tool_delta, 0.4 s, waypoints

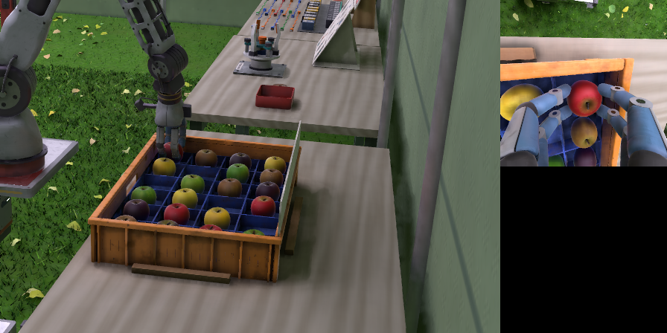R -161 714 1983, 4 96 26, 13 -27 96, 38, tips 19 -26 146, 18 29 146, -18 27 146, -18 -26 146. Base. Camera 797, 2 35 93, 100 -6 0

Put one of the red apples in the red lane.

R462477454501500500485t500517494i500473491m500475491r500525490
